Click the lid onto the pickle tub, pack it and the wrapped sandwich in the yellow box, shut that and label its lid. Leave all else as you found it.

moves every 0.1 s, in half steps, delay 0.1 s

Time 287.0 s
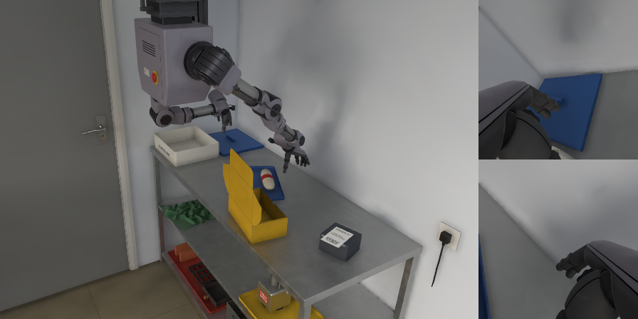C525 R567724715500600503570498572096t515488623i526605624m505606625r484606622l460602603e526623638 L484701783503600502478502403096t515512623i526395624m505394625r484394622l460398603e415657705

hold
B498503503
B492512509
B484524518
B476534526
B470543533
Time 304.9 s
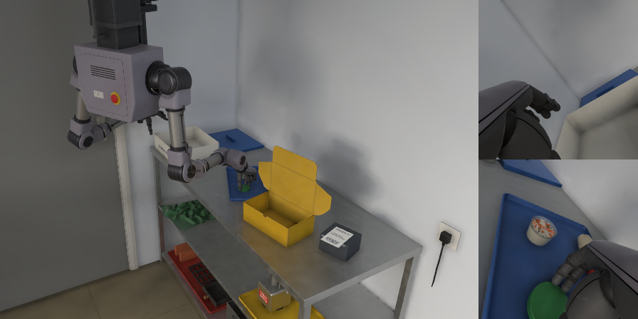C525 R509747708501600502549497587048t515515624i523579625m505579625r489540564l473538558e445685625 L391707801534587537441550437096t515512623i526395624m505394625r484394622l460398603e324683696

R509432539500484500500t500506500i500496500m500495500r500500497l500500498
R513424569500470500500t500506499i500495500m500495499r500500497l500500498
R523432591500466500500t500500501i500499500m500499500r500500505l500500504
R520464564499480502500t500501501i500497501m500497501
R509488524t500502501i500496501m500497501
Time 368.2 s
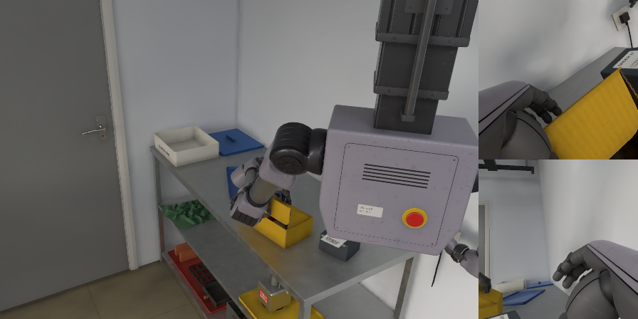C525 R656715562421541545511438577062t515508625i524586626m505586626r486586621l464586610e670680452 L541723620526597504416525452078t515497625i525404625m505404625r485408622l464413610e508669529

L494504495493500510500
L493492492r500501500
L489482491m500504501
L476486480502500496500
L466496474507500490500r500501500l499497499
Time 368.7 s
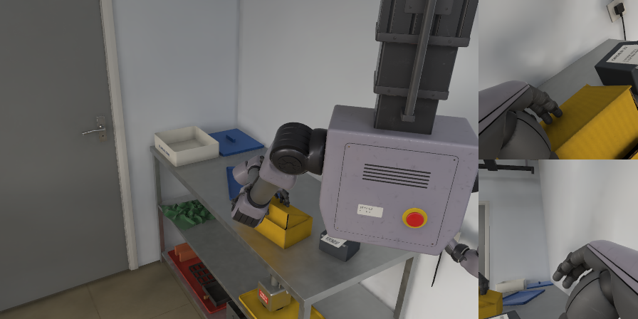C525 R656715562421541545511438577062t515508625i524586626m505586626r486586621l464586610e670680452 L539722618518598500414516451075t515496625i525406626m505406625r485410622l464414610e508670528

L469522475508500488500t500497500m500500499
L481542485505500489500t500499500l500498499
L493544492503500493500t500501500i500500499
L497534497t500503500m500500501r500495500l499495498
L499526497r500501500l499497499
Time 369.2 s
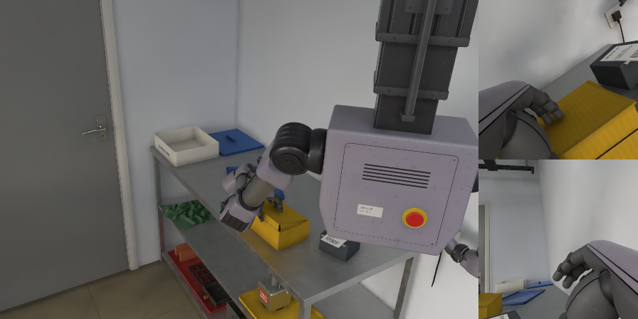C525 R656715562421541545511438577062t515508625i524586626m505586626r486586621l464586610e670680452 L533729613527596506416526453073t515495625i525409626m505406624r485410622l464415610e501670523

L503516499t500501499i500499500
L503510499t500502499r500497500l499494498
Lt500504499i500498500m500499500l499494498
Ll499494498
hold
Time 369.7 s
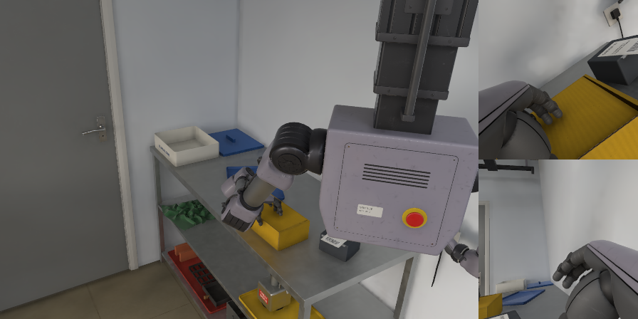C525 R656715562421541545511438577062t515508625i524586626m505586626r486586621l464586610e670680452 L533731613527596506416527453076t515498624i525407625m505406625r485407622l463409608e502670524

L501498498t500498500i500503500m500502500r500501500l500502501
L494466493t500494500i499506500m500506500r500505500l501506502
L489436486501498498500t500490500i499509500m500509500r501508500l502509502
L489448462511492490500t500489500i499510500m500511500r501510500l502510501
L503484435521486479500t500489500i499511500m500511500r501511500l502510500
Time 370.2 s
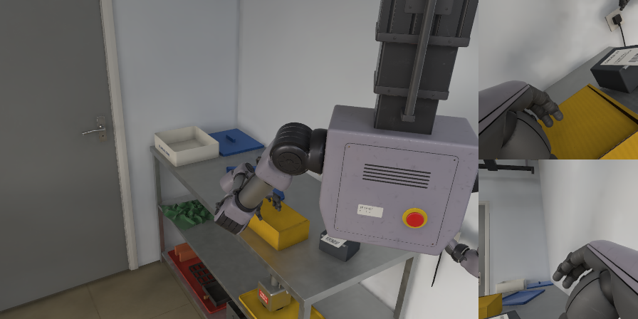C525 R656715562421541545511438577062t515508625i524586626m505586626r486586621l464586610e670680452 L531722610529595510418530451060t515491624i524416625m505415625r486413622l464417610e493670516

L530512408527482468500t500489500i499511500m500511500r501511500l502509500
L554526399532480464500t500490500i499511500m500511500r501511500l502509500
L569528399531478466500t500491500i500505500m500509500r501511500l501503500
L575526406526480470500t500498500i500505500m500504500r500505500l501503500
L579524417522484475500t500497500m500503500r500504500l501503500
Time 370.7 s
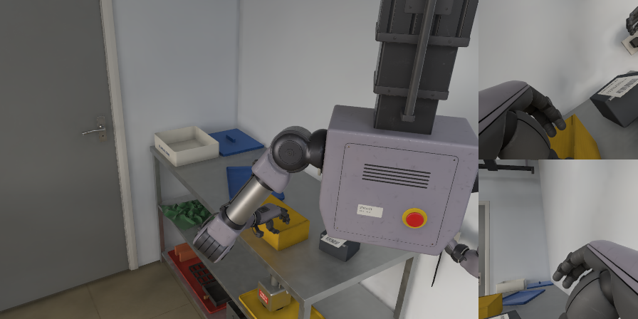C525 R656715562421541545511438577062t515508625i524586626m505586626r486586621l464586610e670680452 L544726588548579538438561451033t515478624i523429625m505430625r487429622l467427610e485671490

L581520427520486480500t500499500i500501500m500500501
L587518427518488480500t500494499i500502500m500502500r500501500
L593518425518490480500t500498500i500501500m500501500
L596520427517490481500t500497500i500502500
L595518431516490483500t500501500i500499500
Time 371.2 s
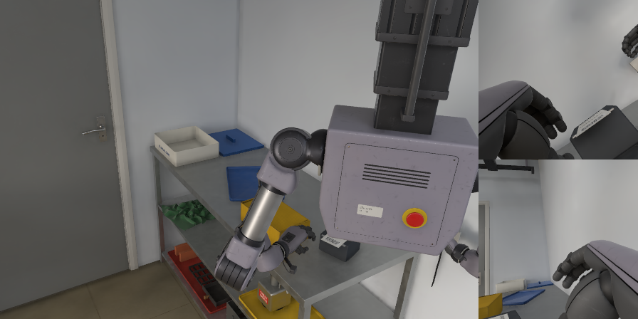C525 R656715562421541545511438577062t515508625i524586626m505586626r486586621l464586610e670680452 L571731566556558559460581458027t515474624i522432625m505432625r487431622l467430610e505679467

L561510457511494490500t500501500i500499500
L519502487
hold
hold
hold
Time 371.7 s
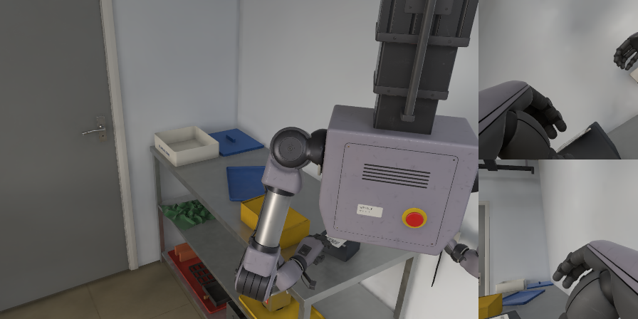C525 R656715562421541545511438577062t515508625i524586626m505586626r486586621l464586610e670680452 L579732561556553564464585461028t515475624i522431625m505432625r487431622l467430610e512681464

hold
L497502501
hold
hold
hold
L517504540
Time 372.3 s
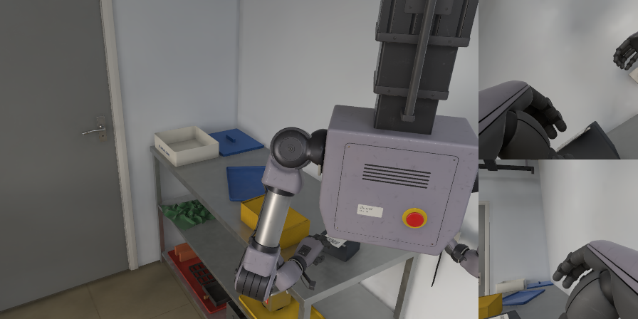C525 R656715562421541545511438577062t515508625i524586626m505586626r486586621l464586610e670680452 L579732561556553563464585461028t515475624i522431625m505432625r487431622l467430610e512681464

L533508578500502500500
L539506583
L535504564
L531504544498500499500
L524500530
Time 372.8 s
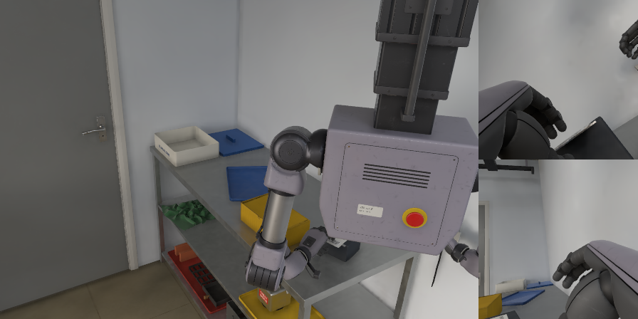C525 R656715562421541545511438577062t515508625i524586626m505586626r486586621l464586610e670680452 L587734578557553563464585461028t515475624i522431625m505432625r487431622l467430610e522685480

L513498515
hold
hold
hold
L482500481
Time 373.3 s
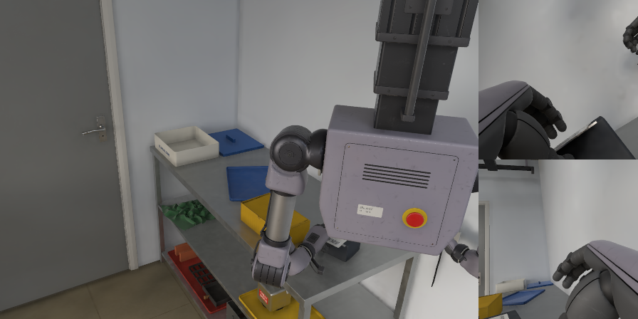C525 R656715562421541545511438577062t515508625i524586626m505586626r486586621l464586610e670680452 L589734580557553563465585461028t515475624i522431625m505432625r487431622l467430610e523685481

L465500456
L456498423
L456494408
L473494438
L491498481
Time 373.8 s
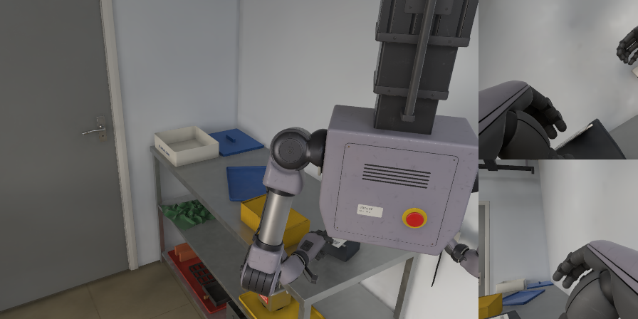C525 R656715562421541545511438577062t515508625i524586626m505586626r486586621l464586610e670680452 L581733566557553562464585461028t515475624i522431625m505432625r487431622l467430610e515682468

hold
hold
L516504538
L532506576
L539502579
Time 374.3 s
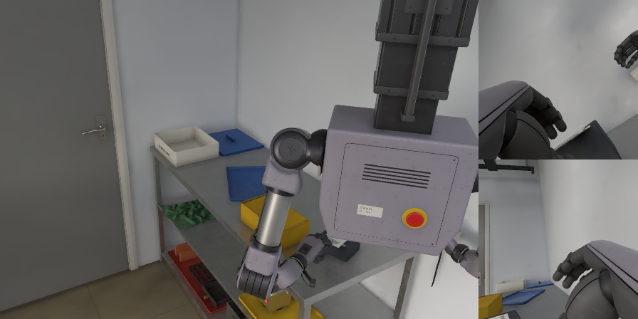C525 R656715561421541545511438578062t515508625i524586626m505586626r486586621l464586610e670680452 L581733566557553562464585461028t515475624i522431625m505432625r487431622l467430610e515682469

L533502554
L524504530499500502500
L519502522
L512500512
hold
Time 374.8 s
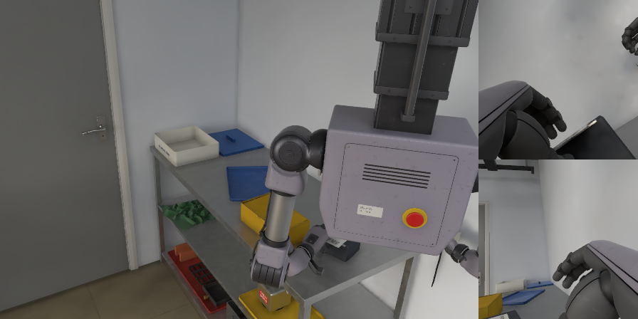C525 R656715562421541545511438577062t515508625i524586626m505586626r486586621l464586610e670680452 L589734580557553563464585461028t515475624i522431625m505432625r487431622l467430610e523685481

hold
hold
L482498481
L463498455
L453498424
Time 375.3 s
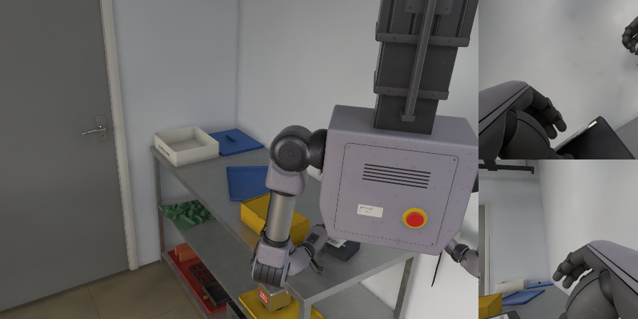C525 R657715562421541545511438577062t515508625i524586626m505586626r486586621l464586610e670680452 L587733578557553563464585461028t515475624i522431625m505432625r487431622l467430610e520684477

L457494411
L475494438
L490498478
L501498503
hold
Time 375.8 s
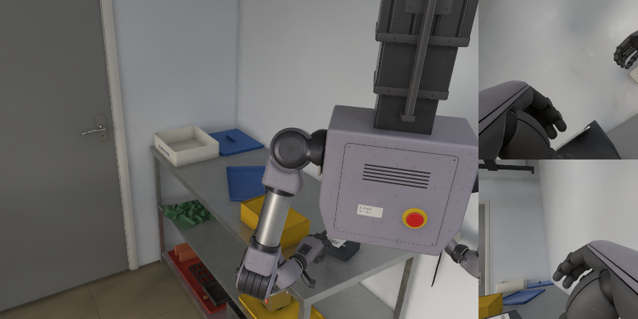C525 R656715562421541545511438577062t515508625i524586626m505586626r486586621l464586610e670680452 L580733563557553563464585461028t515475624i522431625m505432625r487431622l467430610e513682466

L504502506
L515504540
L531506573
L535504573
L534502552
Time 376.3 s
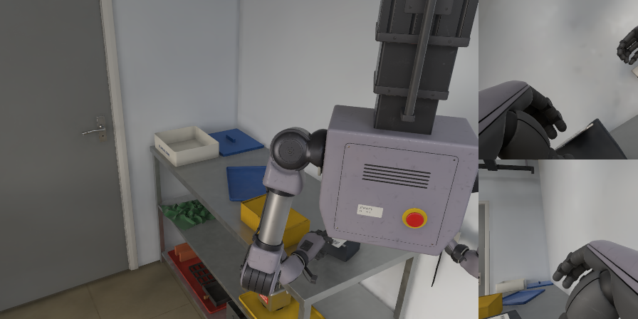C525 R656715562421541545511438577062t515508625i524586626m505586626r486586621l464586610e670680452 L583733571558553563464585461028t515475624i522431625m505432625r487431622l467430610e517684473

L526502531
L521500522
L510500511
L503500503
hold
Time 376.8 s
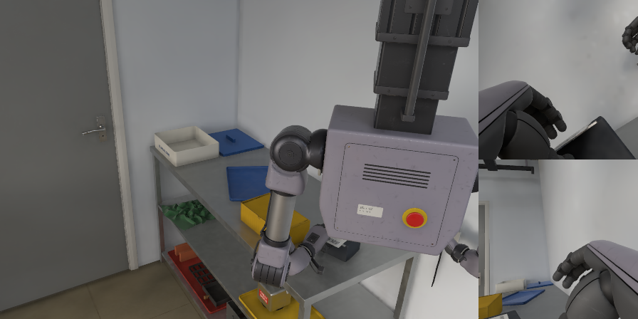C525 R656715562421541545511438577062t515508625i524586626m505586626r486586621l464586610e670680452 L589734580557553563464585461028t515475624i522431625m505432625r487431622l467430610e523685481

hold
L483500479
L463500455
L453496424
L457492411
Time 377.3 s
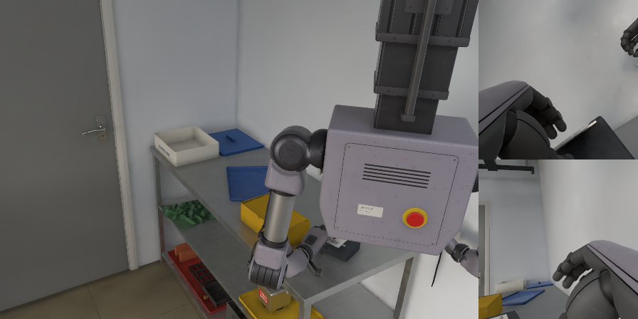C525 R656715562421541545511438577062t515508625i524586626m505586626r486586621l464586610e670680452 L584734574557553562464585461028t515475624i522431625m505432625r487431622l467430610e517684473

L475494438
L491498481
hold
hold
L514506533
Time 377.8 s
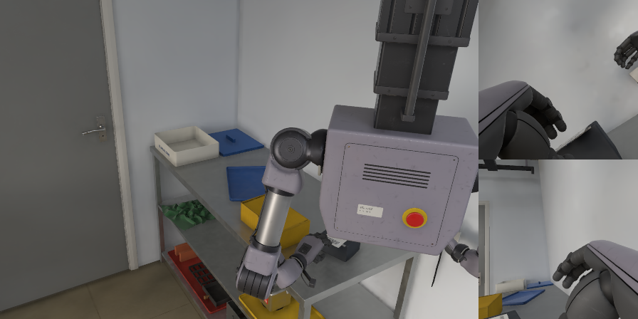C525 R656715562421541545511438577062t515508625i524586626m505586626r486586621l464586610e670680452 L580732563557553563464585461028t515475624i522431625m505432625r487431622l467430610e513682466

L529508568
L536502571
L530500551
L522502530
L518500519
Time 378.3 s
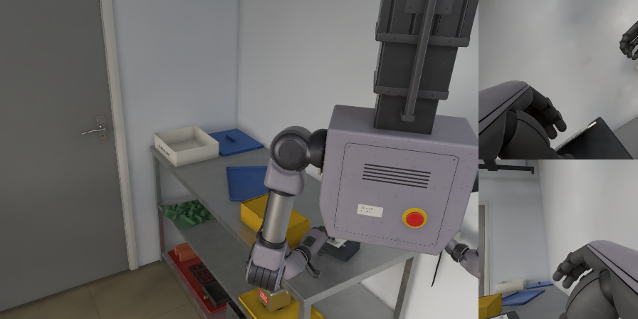C525 R656715562421541545511438577062t515508625i524586626m505586626r486586621l464586610e670680452 L586734576558553562464585461028t515475624i522431625m505432625r487431622l467430610e520685477

L510500511
hold
hold
hold
Lt500499500i500501500m500501500r500502500l501503500
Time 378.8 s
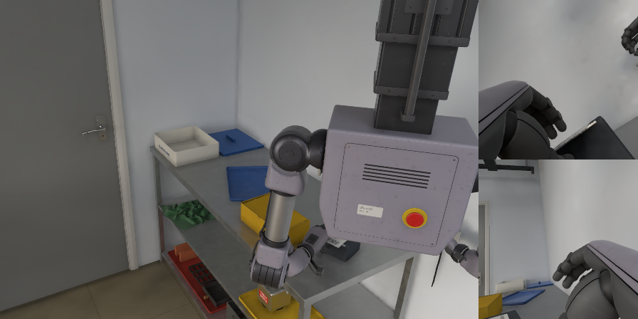C525 R656715562421541545511438577062t515508625i524586626m505586626r486586621l464586610e670680452 L588734579557553563464585461028t515475624i522431625m505432625r487431622l467430610e522685480

Lt500496500i500505500m500505500r500506500l501506500
hold
Lt500496500i500505500m500505500r501506500l501507499
Lt500496500i500505500m500505500r501506500l501507499
Li500505500m500505500r501506500l501506500
Lt500497500i500505500m500505500r501506500l501504500
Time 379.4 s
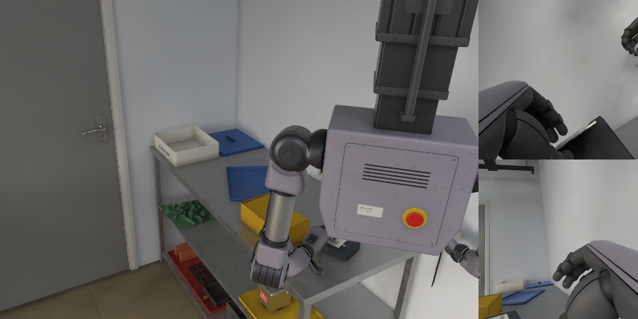C525 R656715562421541545511438577062t515508625i524586626m505586626r486586621l464586610e670680452 L588734579557553563464585461015t515469624i522438625m505439625r488440622l469441609e522685480

Lt500496500i500505500m500505500r501506500l501504500
Lt500496500i500505500m500505500r501506500l501505500
Lt500496500i499505500m500505500l501504500
Lt500496500i499506500m500501500
Lt500499499i500501499m500501499r500502499l500502500
